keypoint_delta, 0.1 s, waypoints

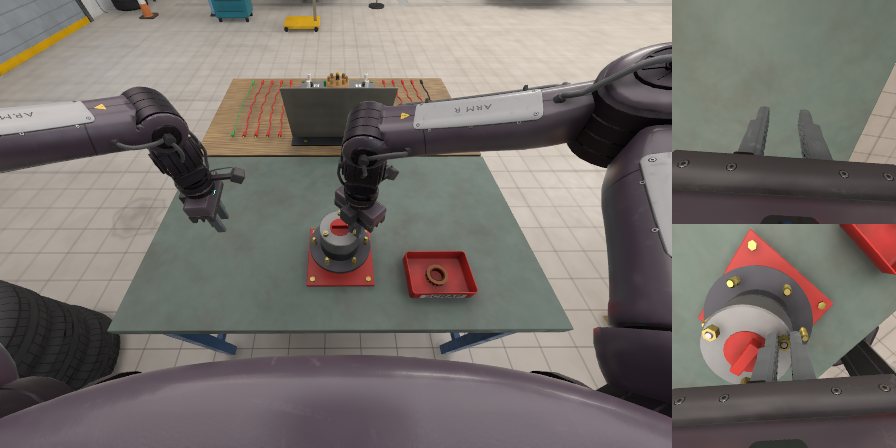R 52 504 328, 0 100 0, 70 0 -72, 12. L -287 494 349, 0 100 0, 9 0 -100, 30. Base. Head 0 55. Camera 686, 0 82 57, 100 0 0

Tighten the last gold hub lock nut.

R498500498516500496483500503 L499500499501500501501499501 B500500500 E501500
